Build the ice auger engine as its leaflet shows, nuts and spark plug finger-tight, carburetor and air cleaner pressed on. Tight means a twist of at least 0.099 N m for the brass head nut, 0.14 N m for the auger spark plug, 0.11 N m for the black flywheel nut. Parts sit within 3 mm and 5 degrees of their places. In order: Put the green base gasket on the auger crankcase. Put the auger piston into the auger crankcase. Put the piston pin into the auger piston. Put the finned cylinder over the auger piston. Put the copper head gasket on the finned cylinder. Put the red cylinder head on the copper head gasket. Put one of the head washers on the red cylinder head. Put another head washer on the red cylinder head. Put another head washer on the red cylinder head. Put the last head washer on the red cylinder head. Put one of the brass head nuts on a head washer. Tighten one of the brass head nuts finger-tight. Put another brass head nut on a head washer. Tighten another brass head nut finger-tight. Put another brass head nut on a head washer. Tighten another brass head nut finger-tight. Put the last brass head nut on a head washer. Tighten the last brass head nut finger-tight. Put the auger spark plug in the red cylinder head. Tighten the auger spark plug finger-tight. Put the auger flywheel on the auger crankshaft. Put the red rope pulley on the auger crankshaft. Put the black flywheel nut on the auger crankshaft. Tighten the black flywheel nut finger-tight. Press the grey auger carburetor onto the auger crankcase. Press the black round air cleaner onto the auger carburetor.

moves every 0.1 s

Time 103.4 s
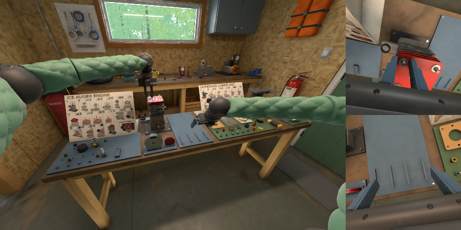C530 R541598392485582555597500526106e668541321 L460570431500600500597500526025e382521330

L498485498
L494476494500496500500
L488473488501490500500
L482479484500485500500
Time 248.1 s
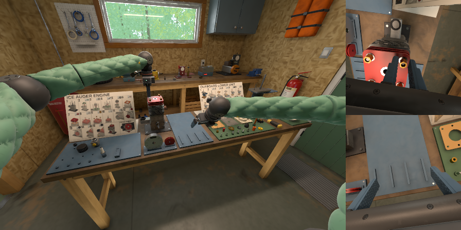C530 R541598392485582555597500526106e668541321 L460568432499600499474500597021e383528332

L499498499500443500500
L499498498501444500500
L499498498501443500500e506495502
L499499498500443500500
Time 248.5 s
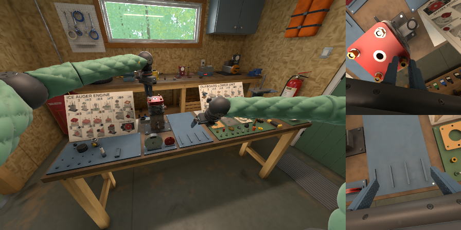C530 R541598392485582555597500526106e668541321 L460568432500600500411500546021e382525331

L499498498500443500500
L500499499500443500500
L500498499500445500500
L500498498500444500500
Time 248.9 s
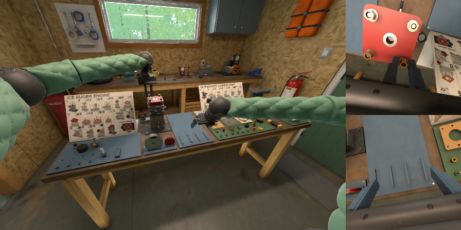C530 R541599392485582555597500526106e668541321 L460568432500600500407500464021e383523330

L499498498500443500500e508495502
L499498498500443500500
L499498499500443500500
L499499499500443500500
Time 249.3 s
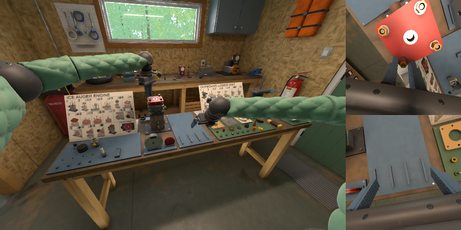C530 R541598392485582555597500526106e668541321 L460568432500600500464500407021e383518329

L499499499500445500500
L499498498500455500500
L499497498500466500500
L499498498500482500500
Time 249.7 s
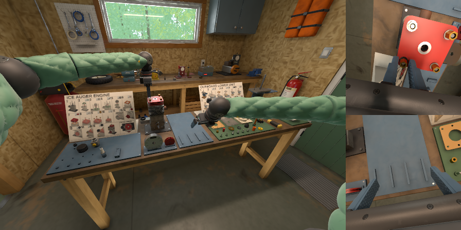C530 R541598392485582555597500526106e668541321 L459568432500600500524500403021e384515329

hold
hold
L499499499500500500485
hold
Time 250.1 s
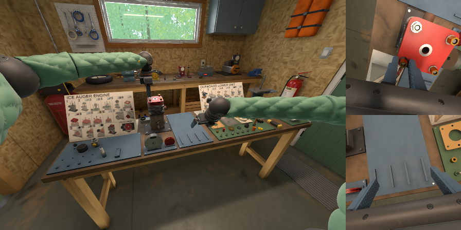C530 R541598392485582555597500526106e668541321 L459568432500600500535500406021e384515329

hold
hold
hold
hold
L499498499500504500500
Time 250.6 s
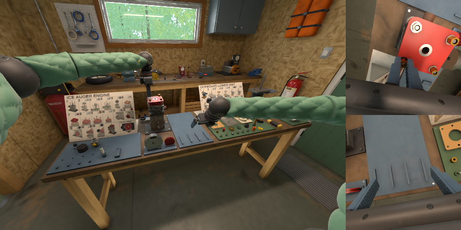C530 R541598392485582555597500526106e668541321 L459568432500600500534500406012e384515329

L499498499500524500500e507506505
L499498499501544500500
L499498499501554500500
L499498499500556500500
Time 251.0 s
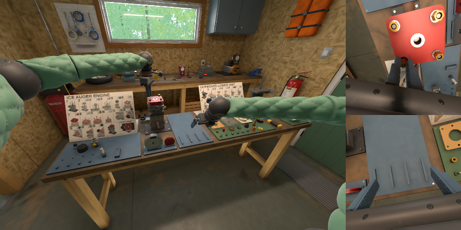C530 R541599392485582555597500526106e668541321 L459568432500600500471500404012e383517329

L499498499500557500500
L499498499500556499500
L499498499500556499500
L499498499500556500500
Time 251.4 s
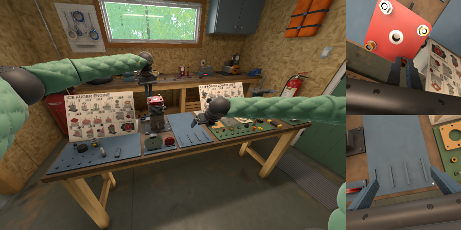C530 R541598392485582555597500526106e668541321 L459568432500600499409500457012e383522330

L499498499500556500500
L499498499501556499500
L499498499500557499500
L499498498500556500500e507508505
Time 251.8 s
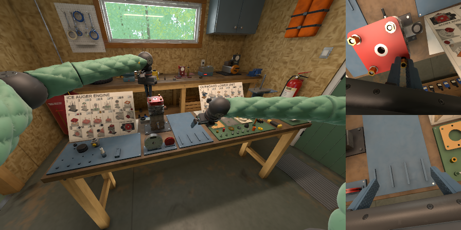C530 R541598392485582555597500526106e668541321 L459568432500600499408500538012e382526331

L499498499500557500500
L499498499500557500500
L499498499500556499500
L499498499500557499500
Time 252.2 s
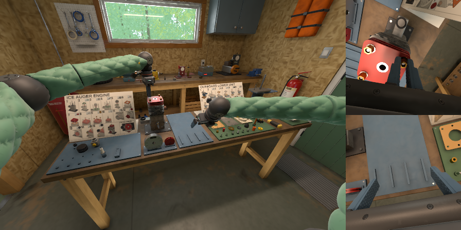C530 R541598392485582555597500526106e668541321 L459568432500600499467500594012e382528332

L499498499500556500500
L499498499500556500500
L499498499500556499500
L499498499500557499500
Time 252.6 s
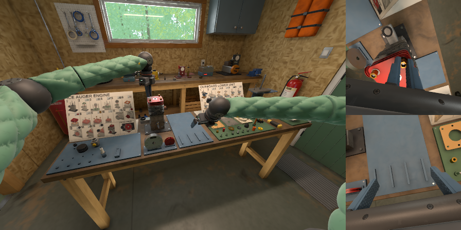C530 R541598392485582555597500526106e668541321 L459568432500600500548501588012e382531332

L499498499500556500500
L499498499500556500500
L499498499500557500500e507505504
L499498499500554500500
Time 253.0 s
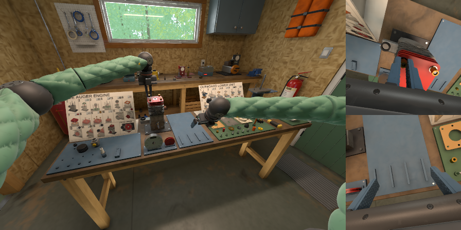C530 R541599392485582555597500526106e668541321 L459568432499600500597501524012e382533333

L499498499500546500500
L499498499500533500500
L499498499500518499500
L499498499500506499500
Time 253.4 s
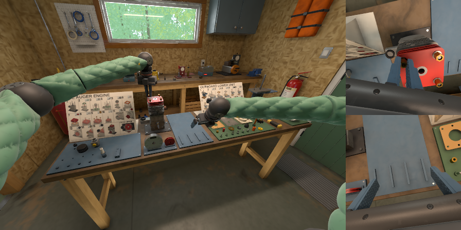C530 R541599392485582555597500526106e668541321 L459568432500600500599500483012e382534333

L499498499501501500500
hold
hold
L499498499500499500510
L499498499500499500509
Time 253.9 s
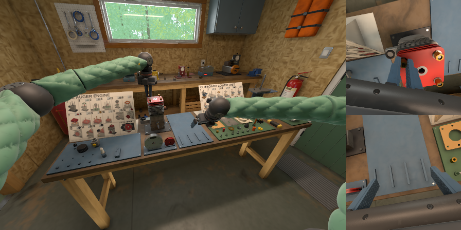C530 R541599392485582555597500526106e668541321 L459568432500600500598500483021e382534333

hold
hold
L500499498501496500500
L500499498500477500500
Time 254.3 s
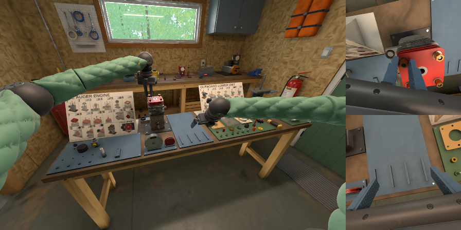C530 R541599392485582555597500526106e668541321 L459568432500600500599500485021e382534333

L499498498500456500500
L499498498500445500500
L499498499500445500500
L500498499500443500500
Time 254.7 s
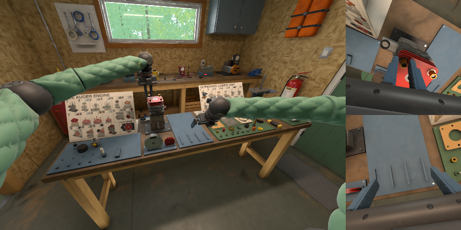C530 R541599392485582555597500526106e668541321 L459568432500600500584500555021e382533332

L500498498500444500500e508496503
L499498498500443500500
L499498498500444500500
L499499499500444500500
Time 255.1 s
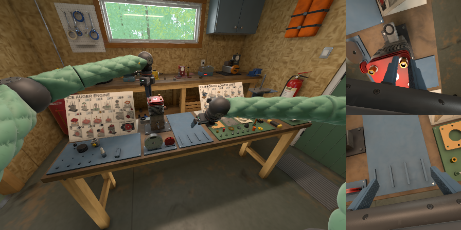C530 R541598392485582555597500526106e668541321 L459568431500600499516501599021e382530332

L499499499501443500500
L500498498501444500500
L500497498500443500500
L500497499500444500500e509496503
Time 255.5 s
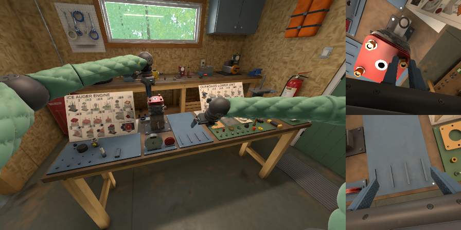C530 R541598392485582555597500526106e668541321 L460568431500600500445500584021e382528331

L499498499500444500500
L499499498500443500500
L499499498500443500500
L499498499500444500500
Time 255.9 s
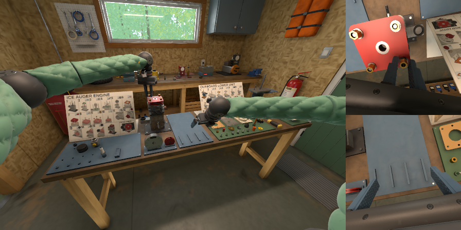C530 R541598392485582555597500526106e668541321 L460568432500600500400500506021e382525331

L499498499500443500500
L500498498500444500500e508494502
L500499498500444500500
L499498498500443500500
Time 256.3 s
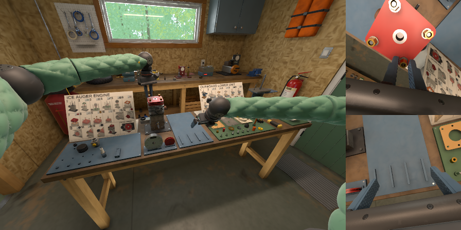C530 R541598392485582555597500526106e668541321 L460568431500600500429500429021e383521330

L499498499500444500500
L499498499500443500500
L499499498500446500500
L499498499500454500500
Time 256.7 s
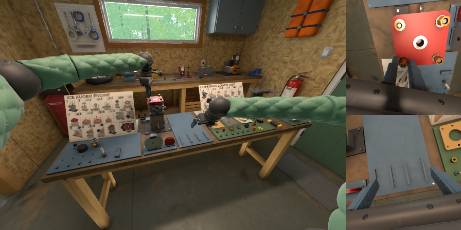C530 R541598392485582555597500526106e668541321 L459568431500600500504500400021e383517329

L499497499500468500500
L500499498500482500500
L499499498
L499498499500499500500
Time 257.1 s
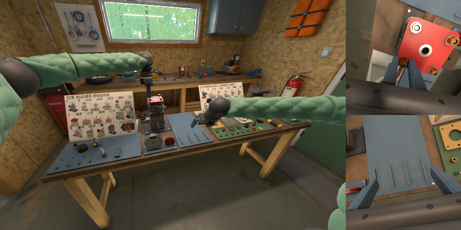C530 R541598392485582555597500526106e668541321 L460568432500600500535500406021e384516329

L499498499500500500485
hold
hold
hold
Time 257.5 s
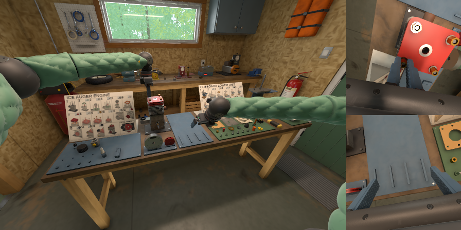C530 R541598392485582555597500526106e668541321 L460568432500600500535500406012e384515329

L499499498500504500500
L499499498500523500500
L499499498500544500500
L499499499500555500500e507511507
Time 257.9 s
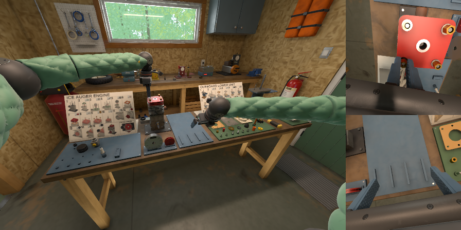C530 R541598392485582555597500526106e668541321 L459568432500600500512500401012e383517329

L499499499500557500500
L499499499500557500500
L499499499500555500500
L499499499500555500500
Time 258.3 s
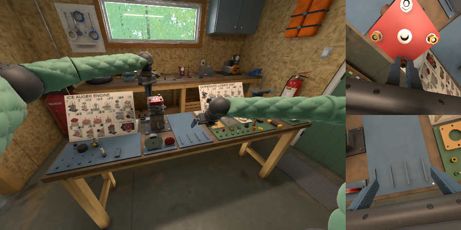C530 R541598392485582555597500526106e668541321 L459568432500600500435500424012e383521330

L499499499500557499500
L499499499500558499500
L499499499500557500500
L499499499500556500500
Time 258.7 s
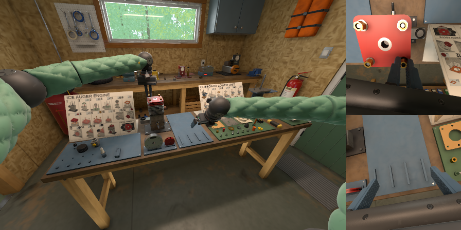C530 R541598392485582555597500526106e668541321 L459568432500600499400500498012e382525331

L499499499500556500500
L499499499500556500500
L499499499500557499500
L499499499500557499500
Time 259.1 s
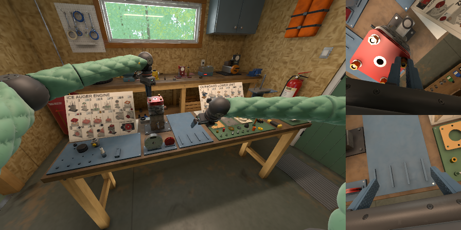C530 R541598392485582555597500526106e668541321 L459568432499600499431500573012e382528332

L499499499500556499500e507507505
L499499499500557499500
L499499499500557500500
L499499499500557500500
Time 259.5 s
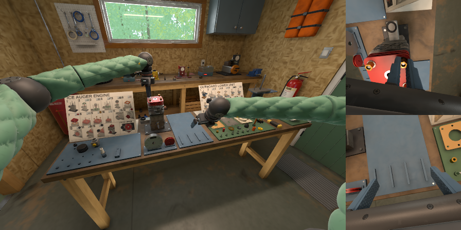C530 R541599392485582555597500526106e668541321 L459568432499600500518501598012e382530332

L499499499500556499500
L499499498500557499500
L499499498500556500500
L499499498500557500500
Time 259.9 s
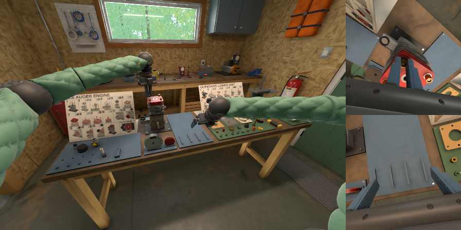C530 R541599392485582555597500526106e668541321 L459568432500600500585500553012e382533332

L499499498500555500500
L499499498500544500500
L499499498500533500500
L499499498500517500500
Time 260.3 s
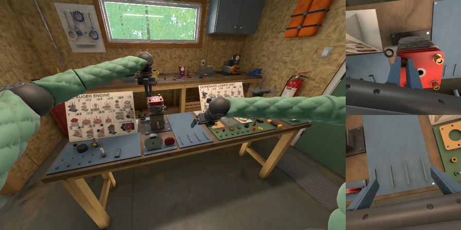C530 R541599392485582555597500526106e668541321 L459568432500600500599500488012e382534333

L499499498500506500500
hold
hold
L499499498500500500510
